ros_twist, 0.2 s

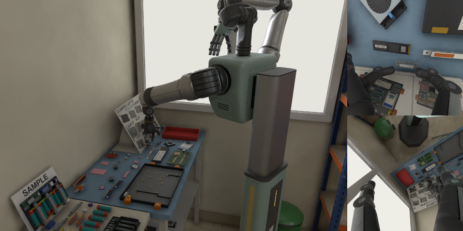R 292 -181 603, 0 0 -100, 0 100 0, 126, tips 0 -75 145, 23 74 147, 0 74 147, -23 74 147. L 638 46 21, 5 -9 -99, -48 87 -10, 38, tips 0 29 129, 23 -102 129, 0 -27 131, -23 -102 129. Base. Camera -615 1116 790, 66 -67 -34, -71 -70 0

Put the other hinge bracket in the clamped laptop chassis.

right_twist: {linear: {x: 0.000, y: 0.000, z: 0.000}, angular: {x: 0.00, y: 0.00, z: 0.00}}
right_gripper: {position: 0.126}
right_thumb: {thumb_x: 0.000, thumb_y: 0.000, thumb_z: 0.000}
right_index: {index_x: 0.000, index_y: 0.000, index_z: 0.000}
right_middle: {middle_x: 0.000, middle_y: 0.000, middle_z: 0.000}
right_ring: {ring_x: 0.000, ring_y: 0.000, ring_z: 0.000}
left_twist: {linear: {x: -0.003, y: 0.005, z: -0.036}, angular: {x: 0.00, y: 0.00, z: 0.00}}
left_gripper: {position: 0.038}
left_thumb: {thumb_x: 0.000, thumb_y: 0.000, thumb_z: 0.000}
left_index: {index_x: 0.000, index_y: 0.000, index_z: 0.000}
left_middle: {middle_x: 0.000, middle_y: 0.000, middle_z: 0.000}
left_ring: {ring_x: 0.000, ring_y: 0.000, ring_z: 0.000}
cmd_vel: {linear: {x: 0.000, y: 0.000}, angular: {z: 0.00}}
